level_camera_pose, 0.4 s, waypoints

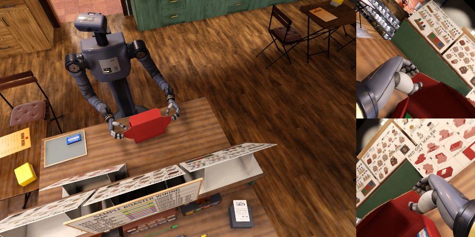R -375 1202 717, 93 18 -33, -33 -1 -94, 36, tips 15 22 124, 21 73 125, 4 73 125, -13 72 122, -27 75 109. L -69 1204 843, -41 17 -90, -91 0 42, 26, tips 15 -26 124, 21 -67 126, 4 -68 125, -12 -68 122, -27 -70 109. Base. Camera 1382, -1 82 57, 100 1 0
R406800429593518467467499406036t500500500i500500500m500500500r500500500l500500500 L483801461459517410409500542026t500500500i500500500m500500500r500500500l500500500 B500500500

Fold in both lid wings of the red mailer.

R411800430591518464463499407029t500503500i500495500m500495500r500499500l500496500 L478800458463517409407500538026t500499501
